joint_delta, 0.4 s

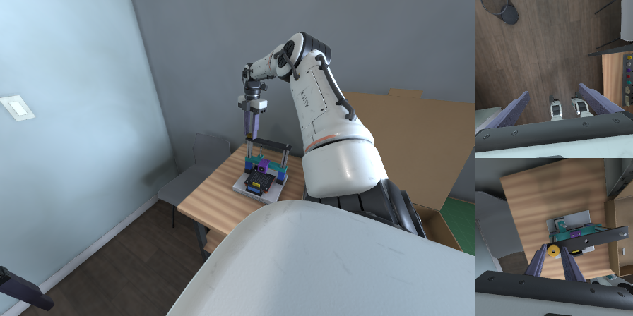R joints -39 131 -19 46 -21 77 66, 396 -694 261, 0 -1 -100, -94 35 0, 38. L joints 85 25 -79 92 -94 99 -115, 479 95 192, 0 0 -100, 0 -100 0, 128. Torso joints 404. Base. Head -60 34. Camera 114 -77 591, 41 -72 -57, -87 -50 0

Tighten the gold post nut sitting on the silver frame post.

R514472557500428511035500 B500500500 E501500
